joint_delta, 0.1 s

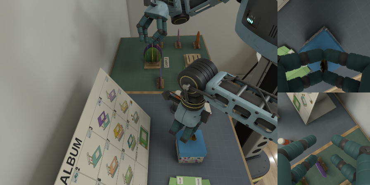R joints 40 38 -21 130 61 -102 104, 464 -136 261, 44 37 -82, 65 -76 0, 21, tips 19 -19 131, 19 19 131, -19 19 131, -19 -19 131. L joints 69 51 -75 112 77 -93 94, 437 187 112, 0 0 -100, -82 -58 0, 0, tips 19 6 109, 19 -7 109, -19 -8 109, -19 5 109. Torso joints 696. Base. Camera 612 460 600, -10 -70 -71, -97 22 -8

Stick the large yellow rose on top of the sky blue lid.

R500500500500500500500501i500500499m500501500r500501500 L501500501495501500494500t500498499i500503498m500502499r500498499 B500500500
